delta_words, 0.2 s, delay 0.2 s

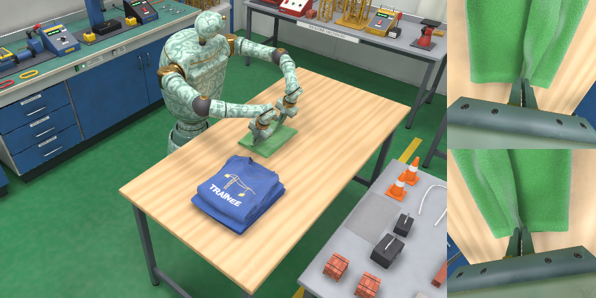R 149 1186 1449, -18 97 16, 74 24 -63, 4. L 296 1186 1629, -19 97 16, -74 -24 63, 4. Base. Camera 2033, -1 65 76, 100 1 0

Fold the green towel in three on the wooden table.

R right 3 down 4 near 2 tipnear 6 tipright 7 close 1 L right 3 down 5 near 2 tipnear 6 tipright 7 close 1 B500500500
